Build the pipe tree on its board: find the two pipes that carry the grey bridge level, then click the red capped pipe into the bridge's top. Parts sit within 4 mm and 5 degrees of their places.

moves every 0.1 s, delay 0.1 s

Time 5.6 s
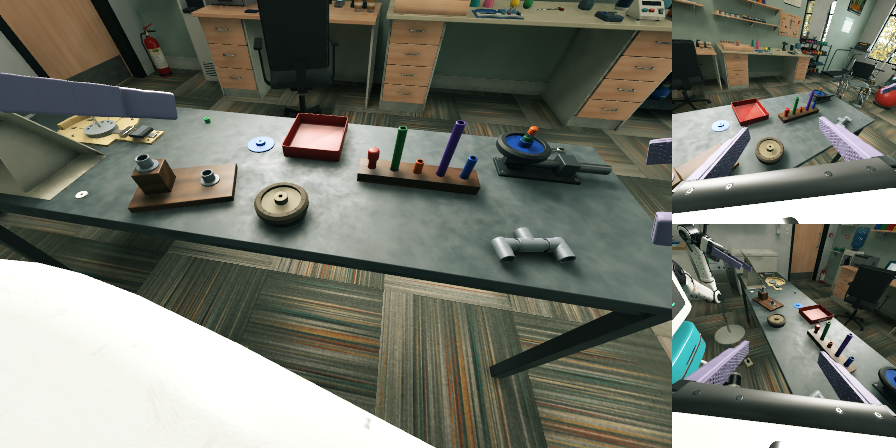C551 R570538294432551552563505577128e624564214 L445536326567539563574472439128e391584283

hold
R500498500 L500498500
R500492500e500492500 L500492500e500492500
R500485500e500484499 L500485500e501485500
R500479500e500479500 L500479500e500479500
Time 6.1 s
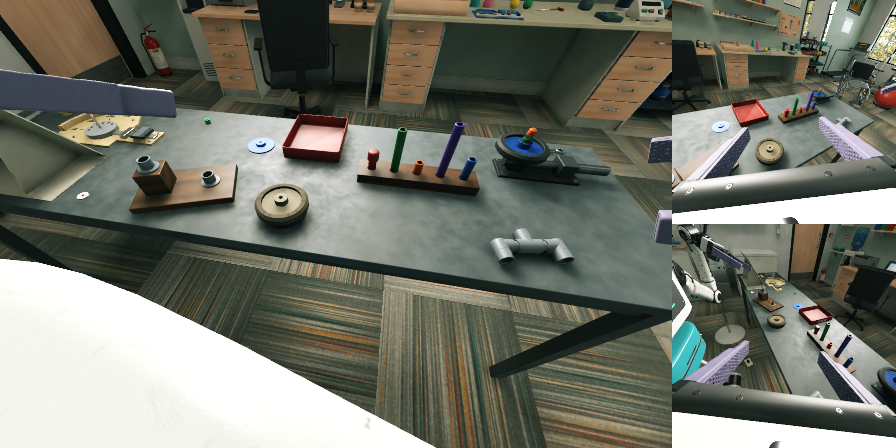C551 R570538294432551552563505577128e624565214 L445535326567539563574472439128e391585283

R500475500e501476503 L500475500e497474502
R500474500e501476503 L500475500e496474502
R500478500e500479501 L500478500e498478501
R500481500e500481500 L500480500e500481500
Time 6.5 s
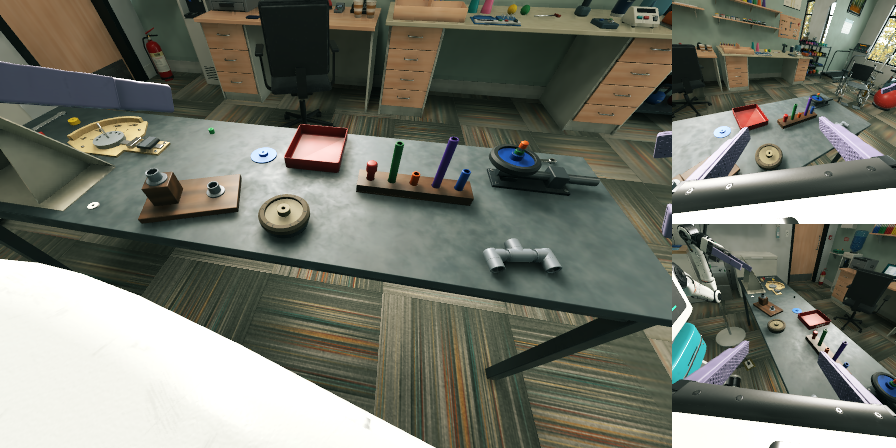C551 R570536294432551552563505577128e624563215 L445534326567539563574472439128e389582284

R500482500e500481499 L500481500e501482499
R500481500e500481499 L500481500e501481499
R500480500e500480499 L500481500e501481500
R500481500e500481500 L500481500e501481500
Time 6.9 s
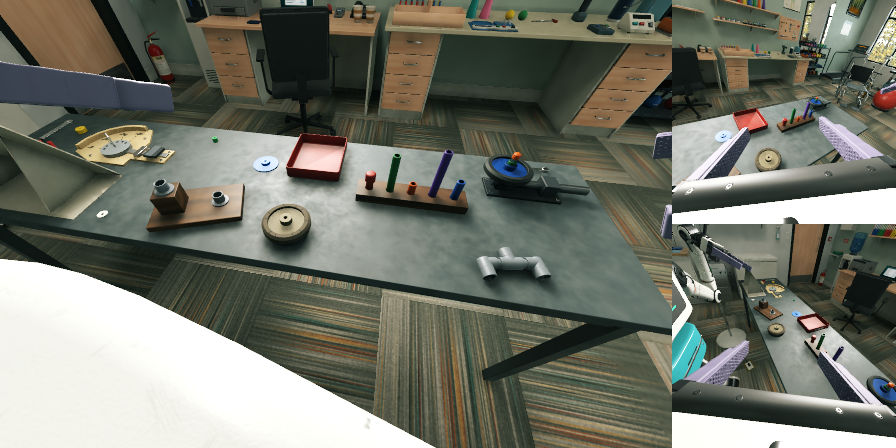C551 R570536294432551552563505577128e624563215 L445534326567539563574472439128e390582284

R500482500e500481499 L500482500e501482499
R500485500e499484497 L500485500e504486498
R500491500e499490497 L500491500e505492498
hold
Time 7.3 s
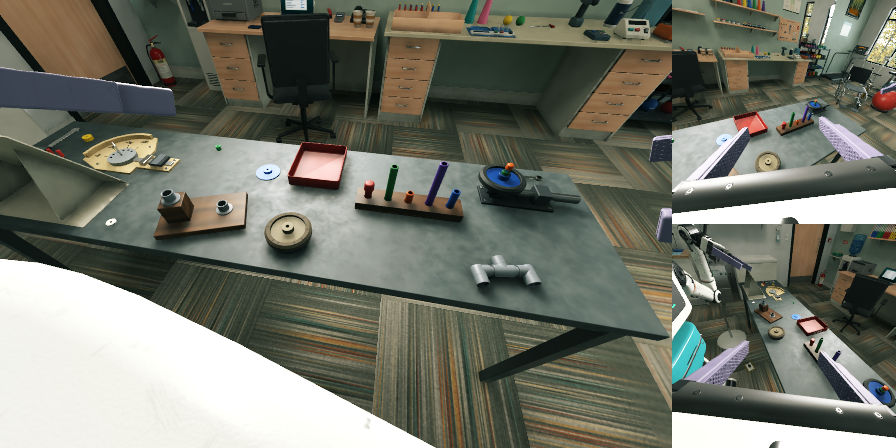C551 R570538294432551552563505577128e624564214 L445536326567539563574472439128e391584283

hold
L500500500
hold
hold
R500500500 B500500503
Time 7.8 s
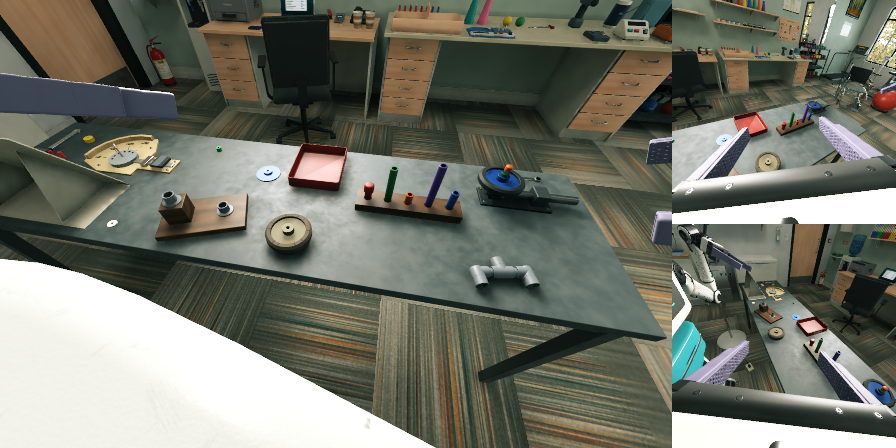C551 R570538294432551552563505577128e624564214 L445536326567539563574472439128e391584283

B502500509
B504500518
B506500528
L499500500 B507500537
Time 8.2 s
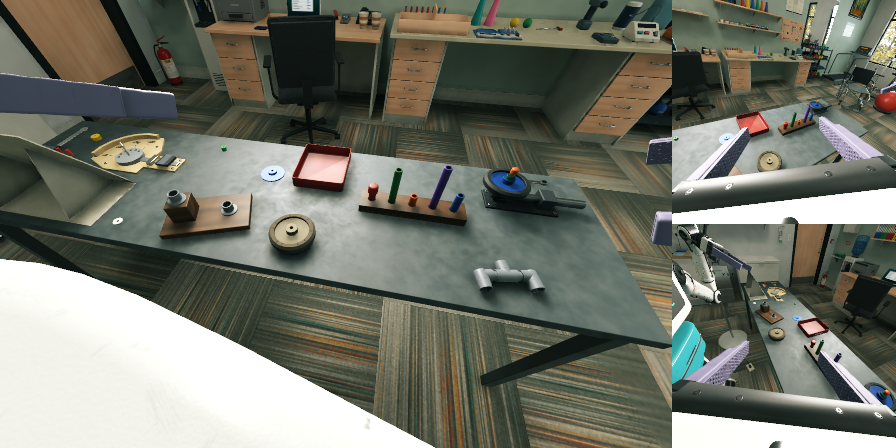C551 R570538294432551552563505577128e624564214 L445536326567539563574472439128e391584283

R499500501 B509500545
B511501553
B512501560
B513501566
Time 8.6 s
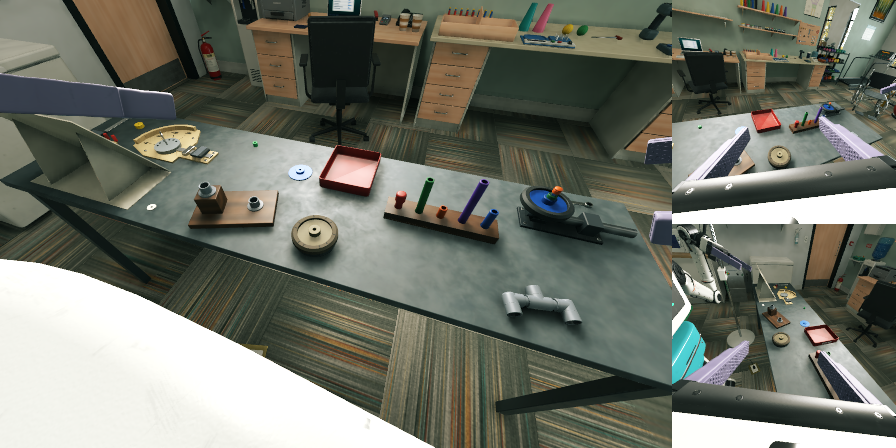C551 R570538294432551552563505577128e624564218 L445536326567539563574472439128e390584281

L499500500 B514501571
B515501575
B515501578
B515501580
